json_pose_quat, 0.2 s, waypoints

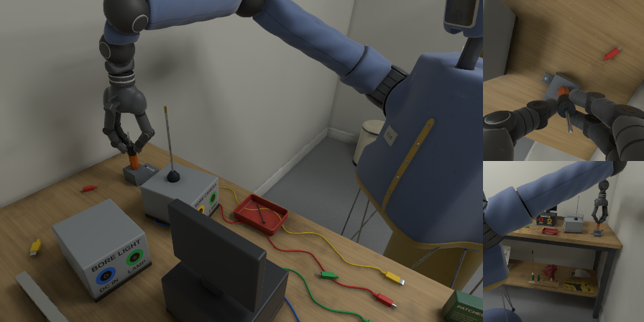R 915 -86 124, 5 -3 -100, 94 -33 6, 12, tips 0 -18 176, 15 17 178, -15 17 178. Base. Camera 715 666 552, -13 -83 -55, -99 13 3
{"arm": {"position": [0.915, -0.086, 0.124], "rotation": [0.025, 0.817, 0.576, 0.013], "gripper": 0.012, "thumb": [0.000, -0.018, 0.176], "index": [0.015, 0.017, 0.178], "middle": [-0.015, 0.017, 0.178]}, "base": [0.000, 0.000, 0.000]}

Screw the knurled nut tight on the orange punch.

{"arm": {"gripper": 0.016, "thumb": [0.000, -0.019, 0.176], "index": [0.015, 0.018, 0.178], "middle": [-0.015, 0.018, 0.178]}}
